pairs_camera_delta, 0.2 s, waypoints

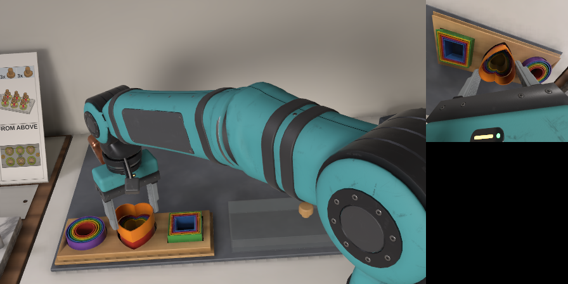R -152 138 981, 6 82 56, -85 34 -40, 74. Camera 734, -6 -82 -57

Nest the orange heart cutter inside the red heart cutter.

position x=+0 y=+3 z=+2 grip=-9
